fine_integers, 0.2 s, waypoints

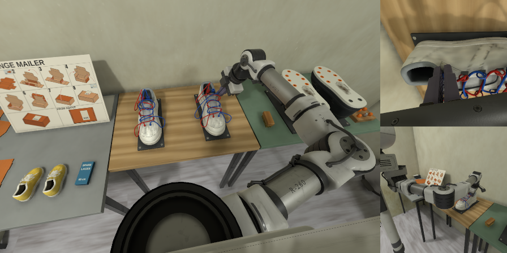R 775 -243 118, 34 25 -91, -93 -7 -37, 4. Base. Head -9 54. Camera 243 -12 618, 59 -10 -80, -16 -99 0
77468,-24262,11840,-20296,18012,-1270,398,0,0,0,-1640,9345

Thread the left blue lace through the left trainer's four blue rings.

77222,-26160,12773,-20497,19393,-2714,0,-4,5,4,-1572,9293
